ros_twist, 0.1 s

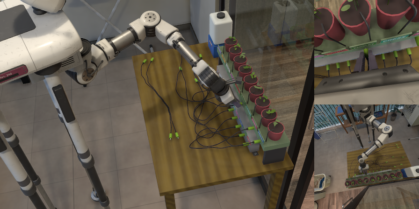R 788 -333 119, 54 -18 -82, -32 -95 0, 12. Base. Camera 37 -1233 1335, 27 64 -72, 88 -47 -10

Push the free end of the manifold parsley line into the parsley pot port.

twist: {linear: {x: 0.024, y: 0.000, z: 0.000}, angular: {x: 0.00, y: 0.00, z: 0.00}}
gripper: {position: 0.000}
cmd_vel: {linear: {x: 0.000, y: 0.000}, angular: {z: 0.00}}
